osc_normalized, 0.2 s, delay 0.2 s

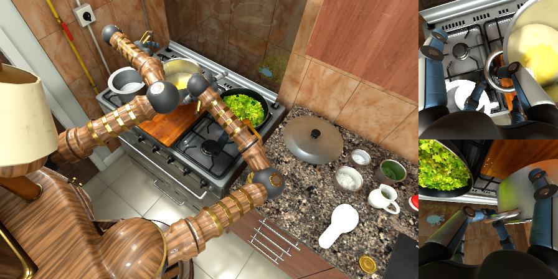R 771 103 1093, 58 37 -73, 16 82 55, 0, tips 0 -3 175, 116 0 177, 7 4 173, -115 0 177. L 739 401 1089, 52 -10 -85, 40 -85 35, 0, tips 0 12 175, 116 0 177, 0 -1 173, -124 0 174. Camera 120 -443 1946, 43 35 -83, 62 -79 -1

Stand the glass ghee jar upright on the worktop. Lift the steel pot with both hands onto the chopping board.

[-0.037, -0.021, -0.152, 0.000, 0.000, 0.000, 1.00, 0.000, -0.120, 0.078, 0.188, 0.000, -0.119, -0.003, 0.144, 0.113, -0.193, 0.000, -0.118, -0.039, -0.019, -0.154, 0.000, 0.000, 0.000, 1.00, 0.000, 0.000, 0.000, 0.000, 0.000, 0.000, 0.000, 0.000, 0.000, 0.000, 0.000, 0.000]
